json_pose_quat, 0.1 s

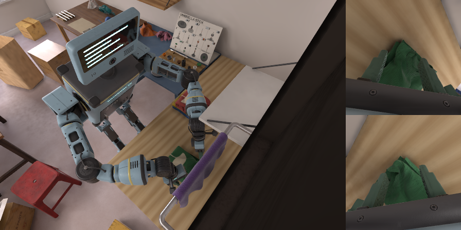R 679 -106 862, 35 25 -90, -45 -80 -39, 56. L 674 67 859, 37 -24 -90, 48 -78 40, 56. Base. Camera 853 -344 1854, -39 43 -81, 78 63 -4
{"right": {"position": [0.679, -0.106, 0.862], "rotation": [0.171, -0.939, 0.264, -0.137], "gripper": 0.056}, "left": {"position": [0.674, 0.067, 0.859], "rotation": [0.172, 0.931, 0.286, 0.147], "gripper": 0.056}, "base": [0.000, 0.000, 0.000]}

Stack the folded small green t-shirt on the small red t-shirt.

{"right": {"position": [0.674, -0.101, 0.857], "rotation": [0.157, -0.955, 0.204, -0.148]}, "left": {"position": [0.670, 0.062, 0.854], "rotation": [0.154, 0.949, 0.227, 0.152]}}
